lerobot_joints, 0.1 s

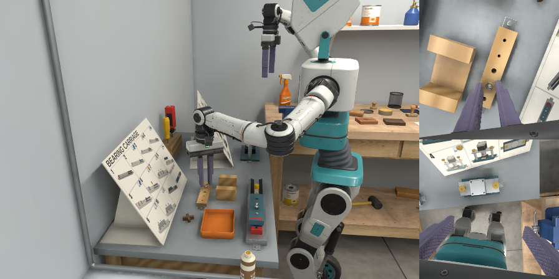R joints 140 20 -92 98 -41 98 -99, 302 -38 387, 0 0 -100, 0 -100 0, 128. L joints 42 70 -42 100 -104 95 -26, 422 430 41, -1 0 -100, 75 66 0, 22. Torso joints 385. Base. Camera -16 1461 623, 35 -87 -34, -93 -37 -2
{"right_j1.pos": 140.2, "right_j2.pos": 19.7, "right_j3.pos": -91.8, "right_j4.pos": 97.5, "right_j5.pos": -40.9, "right_j6.pos": 98.1, "right_j7.pos": -99.3, "right_grip.pos": 100, "left_j1.pos": 42.4, "left_j2.pos": 70.4, "left_j3.pos": -42.4, "left_j4.pos": 100.2, "left_j5.pos": -103.9, "left_j6.pos": 94.5, "left_j7.pos": -26.0, "left_grip.pos": 17, "t1.pos": 384.7, "forward.pos": 0.0, "left.pos": 0.0, "turn_left.pos": 0.0}

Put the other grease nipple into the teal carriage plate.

{"right_j1.pos": 140.2, "right_j2.pos": 19.7, "right_j3.pos": -91.8, "right_j4.pos": 97.5, "right_j5.pos": -40.9, "right_j6.pos": 98.1, "right_j7.pos": -99.3, "right_grip.pos": 100, "left_j1.pos": 41.5, "left_j2.pos": 70.3, "left_j3.pos": -42.8, "left_j4.pos": 100.0, "left_j5.pos": -104.4, "left_j6.pos": 93.1, "left_j7.pos": -25.9, "left_grip.pos": 17, "t1.pos": 384.7, "forward.pos": 0.0, "left.pos": 0.0, "turn_left.pos": 0.0}
